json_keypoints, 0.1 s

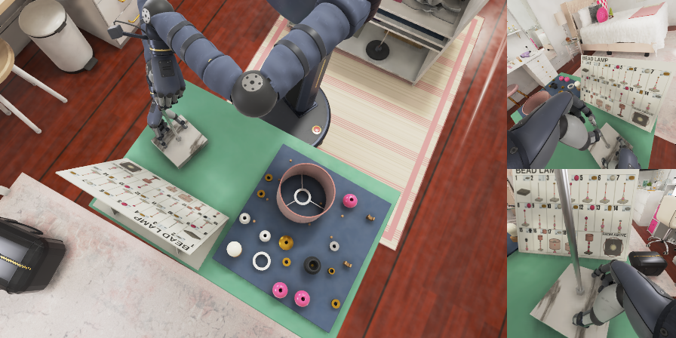R 553 33 42, -13 57 -81, 97 23 1, 55, tips 20 -1 125, 16 95 126, 6 43 73, -10 41 64, -21 39 58. L 545 53 293, 34 -9 -94, -25 -97 0, 9, tips 15 -29 124, 15 -62 125, 6 -44 74, -10 -40 66, -21 -39 59. Base. Camera 602 554 1081, -18 -24 -95, -80 60 0
{"right": {"points": [568.1, -35.5, 139.3, 516.6, 24.0, 41.4, 589.2, 41.4, 42.2], "thumb": [19.7, -0.5, 125.1], "index": [16.5, 95.0, 126.2], "middle": [6.2, 43.4, 72.6], "ring": [-9.9, 40.8, 64.3], "little": [-20.9, 39.2, 58.2]}, "left": {"points": [504.3, 64.1, 405.1, 541.1, 39.2, 292.7, 548.3, 66.9, 292.6], "thumb": [15.2, -29.4, 124.1], "index": [15.3, -62.4, 125.2], "middle": [6.2, -43.6, 73.8], "ring": [-10.0, -40.5, 65.6], "little": [-21.2, -38.6, 59.5]}, "base": [0.0, 0.0, 0.000]}

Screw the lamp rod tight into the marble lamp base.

{"right": {"points": [565.7, -33.7, 128.3, 512.6, 24.3, 29.9, 587.0, 42.1, 30.0], "thumb": [14.9, -2.1, 124.6], "index": [15.4, 95.0, 125.8], "middle": [6.2, 43.4, 72.3], "ring": [-9.9, 40.9, 63.6], "little": [-20.9, 39.2, 57.8]}, "left": {"points": [519.7, 54.8, 419.6, 546.2, 37.2, 302.9, 547.7, 68.4, 302.7], "thumb": [15.2, -28.0, 124.5], "index": [14.9, -65.0, 125.5], "middle": [6.1, -43.5, 73.6], "ring": [-10.5, -40.6, 66.0], "little": [-21.1, -39.2, 59.1]}}
